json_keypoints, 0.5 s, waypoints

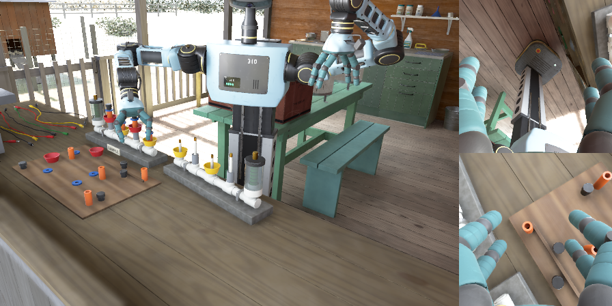R 465 -269 1040, 52 39 -76, 59 -81 -1, 68, tips 18 -43 131, 19 42 131, -19 42 131, -19 -42 131. L 349 339 1254, 0 0 -100, 64 -77 0, 112, tips 19 66 131, 19 -66 131, -19 -66 131, -19 66 131. Base. Camera 1413 355 1465, -88 -27 -40, -31 95 3
{"right": {"points": [403.0, -315.7, 1131.1, 438.9, -233.1, 1040.3, 491.1, -304.5, 1039.1], "thumb": [18.4, -42.5, 131.2], "index": [18.6, 42.1, 130.9], "middle": [-18.6, 42.4, 131.0], "ring": [-18.6, -42.5, 131.1]}, "left": {"points": [348.6, 339.2, 1374.3, 391.0, 288.7, 1254.4, 306.5, 389.7, 1254.3], "thumb": [18.6, 66.1, 131.0], "index": [18.6, -66.1, 131.1], "middle": [-18.6, -66.1, 131.1], "ring": [-18.6, 66.1, 131.0]}, "base": [0.0, 0.0, 0.000]}

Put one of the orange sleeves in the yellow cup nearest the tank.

{"right": {"points": [448.2, -359.2, 1083.0, 532.5, -327.5, 992.2, 518.8, -414.8, 992.0], "thumb": [18.4, -42.7, 131.2], "index": [18.6, 42.4, 131.0], "middle": [-18.6, 42.3, 131.0], "ring": [-18.6, -43.0, 131.0]}, "left": {"points": [348.7, 339.5, 1374.3, 391.1, 288.9, 1254.3, 306.6, 389.9, 1254.2]}}
